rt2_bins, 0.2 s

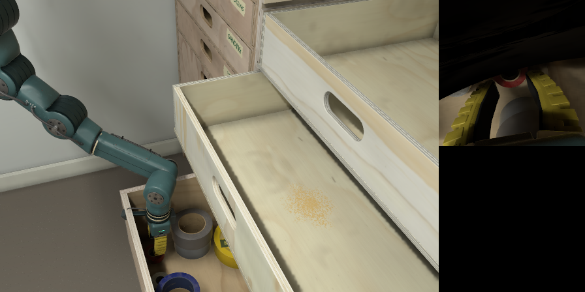R 234 275 55, -8 -9 -99, -100 0 8, 42. Base. Camera 1034 163 1066, -73 27 -63, 34 94 1

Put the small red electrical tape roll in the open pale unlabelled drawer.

0 128 127 119 128 128 128 61 128 128 128
